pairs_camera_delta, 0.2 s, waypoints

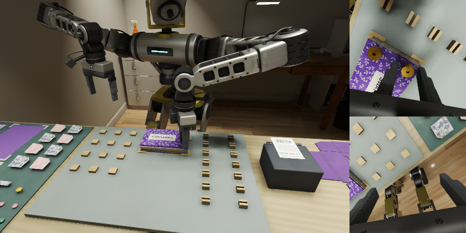R -264 -84 736, 2 87 49, -85 -25 47, 110. L 31 78 657, 2 87 50, 17 49 -86, 34. Base. Camera 445, -2 -87 -49

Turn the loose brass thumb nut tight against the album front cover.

R: position x=+0 y=+0 z=+0 | L: position x=+0 y=-13 z=-8 rotation rx=-0.1 ry=-0.9 rz=-0.5 | base forward=+0 left=+0 turn_left=+0.0
